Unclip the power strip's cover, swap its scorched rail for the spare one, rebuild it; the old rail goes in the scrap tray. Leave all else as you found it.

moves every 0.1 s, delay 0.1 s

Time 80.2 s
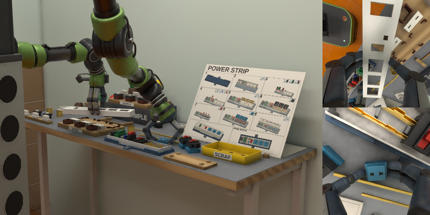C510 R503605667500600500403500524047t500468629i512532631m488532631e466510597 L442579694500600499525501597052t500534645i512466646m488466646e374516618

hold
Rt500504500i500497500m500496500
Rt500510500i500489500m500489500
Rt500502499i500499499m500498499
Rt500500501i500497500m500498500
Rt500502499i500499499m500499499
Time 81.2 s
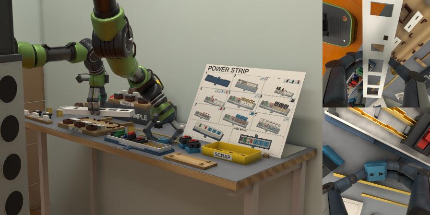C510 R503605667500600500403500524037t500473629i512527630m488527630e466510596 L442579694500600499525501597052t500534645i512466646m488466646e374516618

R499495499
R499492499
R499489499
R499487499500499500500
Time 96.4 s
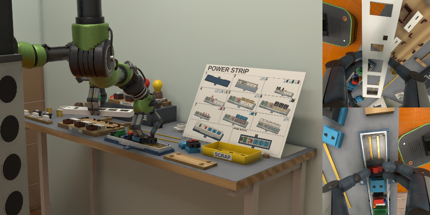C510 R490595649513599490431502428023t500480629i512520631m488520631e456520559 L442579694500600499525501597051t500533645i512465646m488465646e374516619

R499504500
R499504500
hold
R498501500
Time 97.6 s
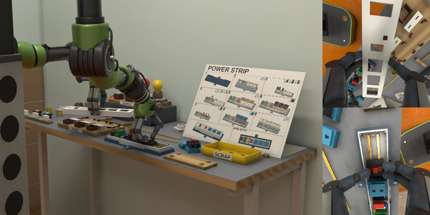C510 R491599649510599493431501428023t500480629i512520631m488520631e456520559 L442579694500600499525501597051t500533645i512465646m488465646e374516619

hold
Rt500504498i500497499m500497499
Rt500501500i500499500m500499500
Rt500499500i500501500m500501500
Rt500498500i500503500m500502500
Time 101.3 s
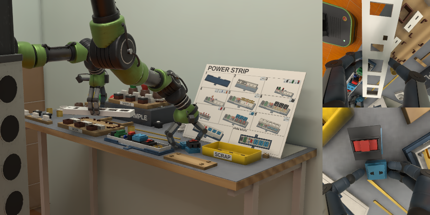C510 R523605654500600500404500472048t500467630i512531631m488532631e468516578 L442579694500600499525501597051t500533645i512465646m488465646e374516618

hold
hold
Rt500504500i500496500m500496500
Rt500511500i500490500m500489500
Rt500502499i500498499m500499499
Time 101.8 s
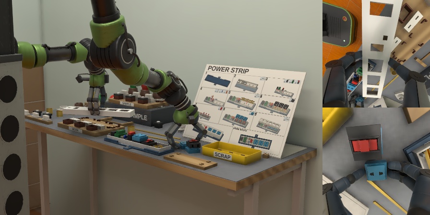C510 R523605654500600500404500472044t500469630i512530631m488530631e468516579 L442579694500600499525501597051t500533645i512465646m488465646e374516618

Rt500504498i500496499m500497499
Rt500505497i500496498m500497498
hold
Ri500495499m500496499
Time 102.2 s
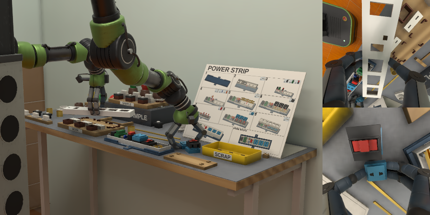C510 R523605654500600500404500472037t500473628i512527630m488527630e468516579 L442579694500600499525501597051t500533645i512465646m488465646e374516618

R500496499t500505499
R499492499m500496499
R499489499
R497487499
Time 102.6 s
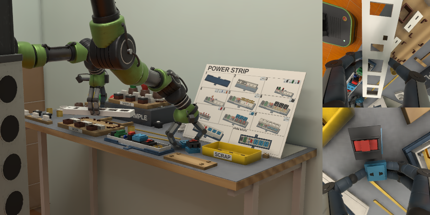C510 R523604654500600500404500472037t500473629i512526631m488527630e468516578 L442579694500600499525501597051t500533645i512465646m488465646e374516618

R489484498500495500500
R476482496500489500500
R461482494500482500500
R450483493500478500500
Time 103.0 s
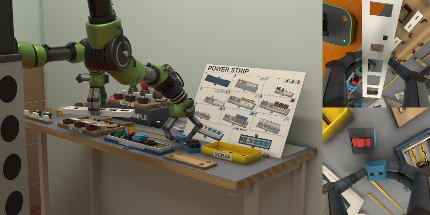C510 R518598653500600500407500464037t500473629i512526631m488527630e465517574 L442579694500600499525501597051t500533645i512465646m488465646e374516618

R444488492500475500500
R444494492500474500500
R451499493501477500500
R462501494501482501500
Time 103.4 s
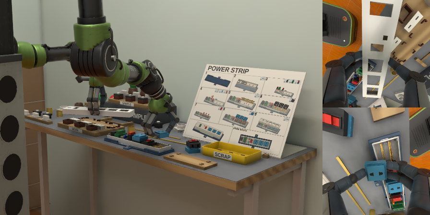C510 R499595650501600500422501438037t500473629i512526631m488527630e457519561 L442579694500600499525501597051t500533645i512465646m488465646e374516618

R477504496500489501500
R489506498500495501500
R497508499
R499508500
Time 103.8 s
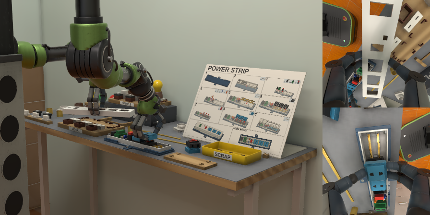C510 R491596649501600500430500428037t500473629i512526631m488527630e455520556 L442579694500600499525501597051t500533645i512465646m488465646e374516619

R500507499
R500505499
hold
hold
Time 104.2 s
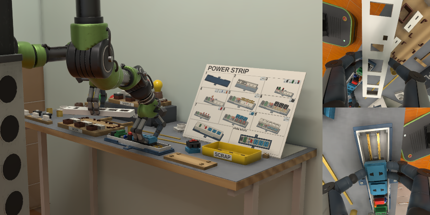C510 R491599649500600500430500428037t500473629i512526631m488527630e456520556 L442579694500600499525501597051t500533645i512465646m488465646e374516619

R499500499
hold
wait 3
Rt500504499i500496499m500497499
Rt500501500i500499500m500499500
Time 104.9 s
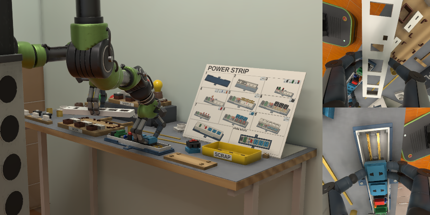C510 R491599649500600500430500428037t500473629i512526631m488527630e456520556 L442579694500600499525501597051t500533645i512465646m488465646e374516619

Rt500499500i500501500m500501500
Rt500498500i500502500m500502500
Rt500497500i500504500m500504500
Rt500497500i500504500m500504500
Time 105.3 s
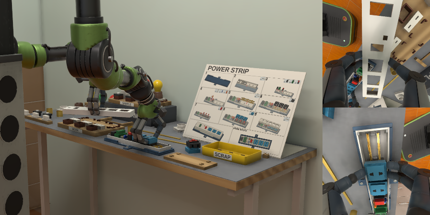C510 R491599649500600500430500428040t500471629i512528631m488528631e456520556 L442579694500600499525501597051t500533645i512465646m488465646e374516619

hold
Rt500498500
hold
R499497500
R499494500
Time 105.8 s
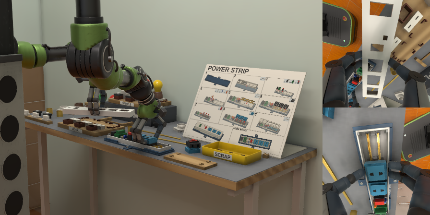C510 R491599649500600500430500428047t500468629i512531631m488532631e456520556 L442579694500600499525501597051t500533645i512465646m488465646e374516619

R499487499
R501483499500501500500
R510484497500504500500
R520489495500508500500
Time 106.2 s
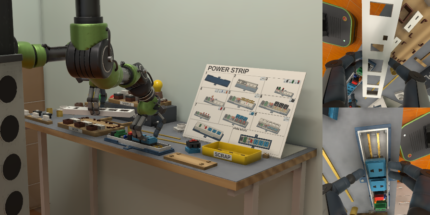C510 R491596649500600500430500429047t500468629i512531631m488532631e455520556 L442579694500600499525501597051t500533645i512465646m488465646e374516619

R533495492500513500500
R542498490500517500500
R548499488500520499500
R550499487500521499500
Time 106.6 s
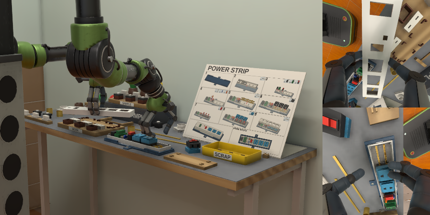C510 R501593647500600500421500439047t500468629i512531631m488532631e456520557 L442579694500600499525501597051t500533645i512465646m488465646e374516619

R550499488500521499500
R549499488500520499500
R542500490500517499500
R533501491500513499500
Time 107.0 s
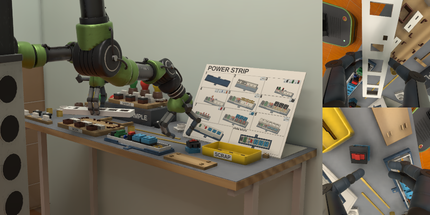C510 R519593643500600501408500461047t500468629i512531631m488532631e460519563 L442579694500600499525501597051t500533645i512465646m488465646e374516619

R519502495499508500500
hold
R501500499
R499499499500500499500
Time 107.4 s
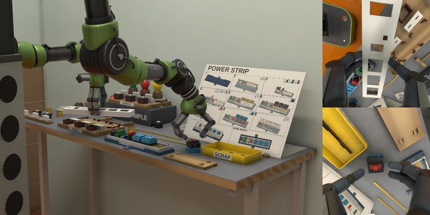C510 R528594641499600500404499473047t500468629i512531631m488532631e463519567 L442579694500600499525501597051t500533645i512465646m488465646e374516618

hold
hold
hold
R499503500t500508500i500491500m500492500
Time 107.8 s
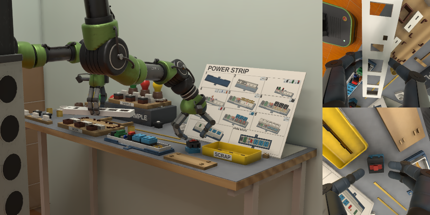C510 R528594641500600500404500473047t500468629i512531631m488532631e463519567 L442579694500600499525501597051t500533645i512465646m488465646e374516618

R499507500t500512500i500488500m500488500
R499508500t500512500i500488500m500488500
R499507499t500502499i500498499m500498499
Rt500504498i500496498m500497499
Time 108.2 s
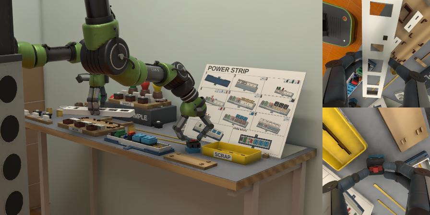C510 R528596641500600500404500473025t500479629i512521631m488521631e463519567 L442579694500600499525501597051t500533645i512465646m488465646e374516618

Rt500501500i500499500m500499500
Rt500504500i500497500m500497500
R499500499i500496499
R499500499t500503499m500497499
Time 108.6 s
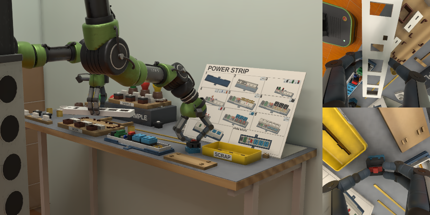C510 R528597641500600500404500473024t500480629i512520631m488521630e464519567 L442579694500600499525501597051t500533645i512465646m488465646e374516618

Rt500503499
Rt500504499
Rt500504498i500496499m500497499
R499501499
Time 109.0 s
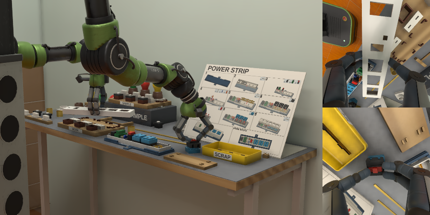C510 R528597641500600500404500473023t500480629i512520630m488520630e464519567 L442579694500600499525501597051t500533645i512465646m488465646e374516619

Rt500505498m500496499
hold
hold
R499500499
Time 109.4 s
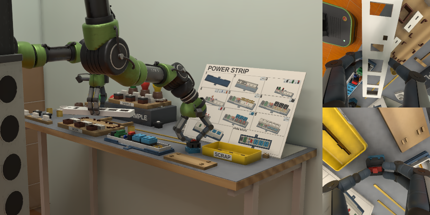C510 R528597641500600500404500473023t500480629i512520631m488520631e464519567 L442579694500600499525501597051t500533645i512465646m488465646e374516619

R499499499
R499498499
R499497499
R499495499
R498493499
R489489499500495500500
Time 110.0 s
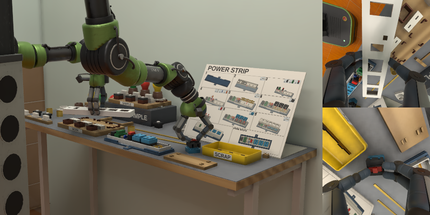C510 R528596641500600500404500473023t500480629i512520631m488520631e463519567 L442579694500600499525501597051t500533645i512465646m488465646e374516618

R478487500500489499500
R464490500500482498500
R454495500500477497500
R448498500500474497500
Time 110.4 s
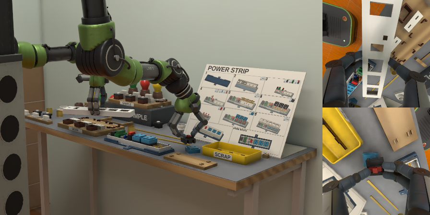C510 R522592641502600500407501462023t500480629i512520631m488520631e460519563 L442579694500600499525501597051t500533645i512465646m488465646e374516618

R448499500500474497500
R455501500500477498500
R464503499500482499500
R479504500500489500500
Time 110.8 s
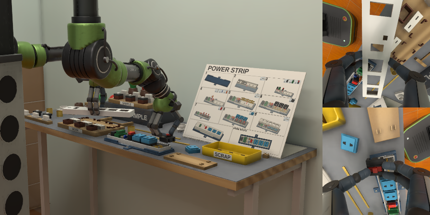C510 R504592641506600500424504436023t500480629i512520631m488520631e454520552 L442579694500600499525501597051t500533645i512465646m488465646e374516619

R490505499
R497504500
R499504499
R499503499501500500500
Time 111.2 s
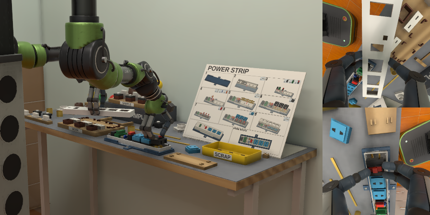C510 R499594641506600501430504428023t500480629i512520631m488520631e453519550 L442579694500600499525501597051t500533645i512465646m488465646e374516619

hold
hold
R500499500
hold
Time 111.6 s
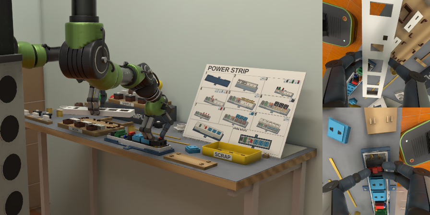C510 R499595641506600501430505428023t500480629i512520631m488520631e453519549 L442579694500600499525501597051t500533645i512465646m488465646e374516619

hold
hold
R499499499499500501500
R498500498499500502500
R499500498499501501500
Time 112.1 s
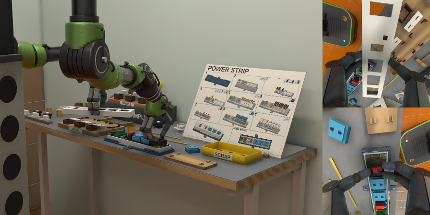C510 R499595641505600501430505428023t500480629i512520631m488520631e453519550 L442579694500600499525501597051t500533645i512465646m488465646e374516619

R499501499498501500500
R499503499498500499500
R499504500498500498500
R499505499
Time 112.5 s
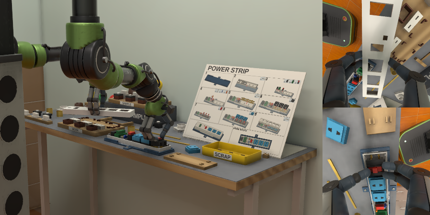C510 R499595641505600499430503429023t500480629i512520631m488520631e453519551 L442579694500600499525501597051t500533645i512465646m488465646e374516619

R499504499
R498503500
hold
R498501500501500501500
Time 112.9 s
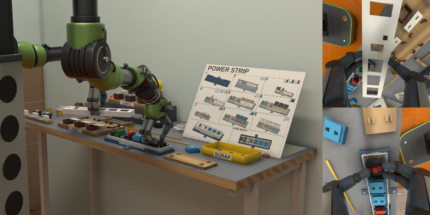C510 R499597641506600498430503429023t500480629i512520631m488520631e454520551 L442579694500600499525501597051t500533645i512465646m488465646e374516619

R499501499501500502500
R500502498503500503500
R501503498504500504500
R501502498504500503500
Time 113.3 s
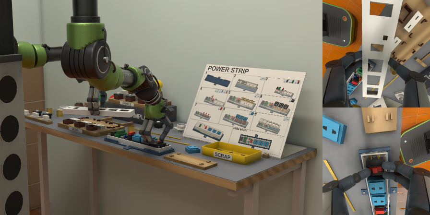C510 R498598641504600499430502429023t500480629i512520631m488520631e454520551 L442579694500600499525501597051t500533645i512465646m488465646e374516619

hold
hold
hold
Rt500503499i500498499m500498499
Rt500501500i500499500m500499500
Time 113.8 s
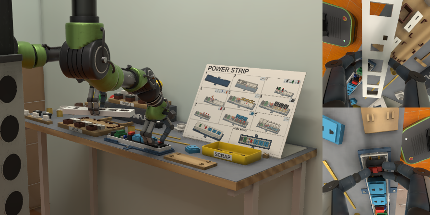C510 R499599641501600503430503429023t500480629i512520631m488520631e453519550 L442579694500600499525501597051t500533645i512465646m488465646e374516619

Rt500498500i500502500m500502500
Rt500497500i500503500m500503500
Rt500495500i500505500m500505500
Rt500489500i500511500m500511500
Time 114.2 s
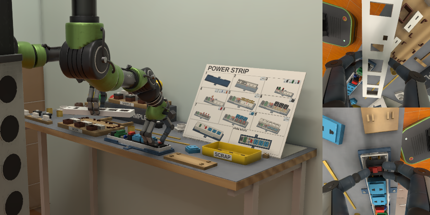C510 R499599641501600503430503429026t500478629i512521631m488521631e453519550 L442579694500600499525501597051t500533645i512465646m488465646e374516619

hold
Rt500493500
hold
hold
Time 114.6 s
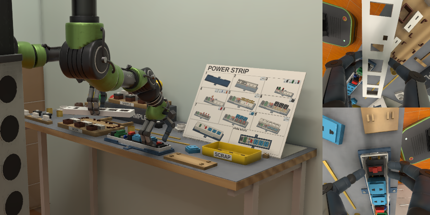C510 R499599641501600503430503429046t500468629i512531631m488531631e453519550 L442579694500600499525501597051t500533645i512465646m488465646e374516619

R499498500
R499496500
R499492500
R499489499
